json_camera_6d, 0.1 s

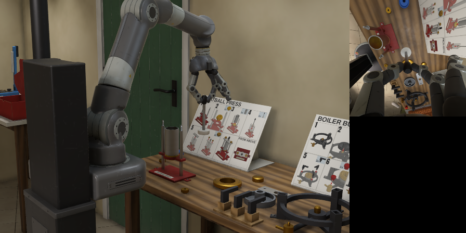R 120 -76 1917, 5 97 24, 93 -13 35, 14, tips 0 -21 175, 30 108 170, 0 17 178, -30 94 176. Base. Camera 654, 0 -98 -21
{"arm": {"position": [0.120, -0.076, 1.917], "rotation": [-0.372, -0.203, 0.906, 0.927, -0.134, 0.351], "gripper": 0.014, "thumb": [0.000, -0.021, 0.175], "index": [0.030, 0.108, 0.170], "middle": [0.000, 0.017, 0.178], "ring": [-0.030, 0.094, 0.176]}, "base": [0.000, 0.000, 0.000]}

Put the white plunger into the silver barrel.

{"arm": {"position": [0.075, -0.111, 1.906], "rotation": [-0.474, -0.186, 0.860, 0.879, -0.148, 0.453], "gripper": 0.000, "thumb": [0.000, 0.008, 0.161], "index": [0.030, 0.109, 0.169], "middle": [0.000, -0.027, 0.152], "ring": [-0.030, 0.094, 0.176]}, "base": [0.000, 0.000, 0.000]}
